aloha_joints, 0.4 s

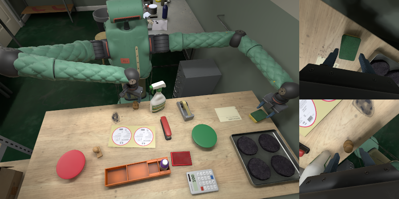R joints 125 31 -110 134 -68 70 -52, 487 -10 1002, 0 0 -100, -56 -83 0, 62. L joints 125 79 -123 85 -84 92 -73, 697 778 974, 0 0 -100, 97 23 0, 64. Torso joints 556. Base. Camera 1043 -2 1771, -57 9 -82, 17 99 0
[2.188, 1.386, -2.146, 1.479, -1.470, 1.605, -1.272, 0.58, 2.176, 0.537, -1.914, 2.332, -1.195, 1.225, -0.913, 0.56, 0.556, 0.000, 0.000, 0.000]

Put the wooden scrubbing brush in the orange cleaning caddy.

[2.189, 1.386, -2.145, 1.479, -1.470, 1.606, -1.272, 0.58, 2.130, 0.521, -1.962, 2.343, -1.278, 1.184, -0.881, 0.56, 0.556, 0.000, 0.000, 0.000]
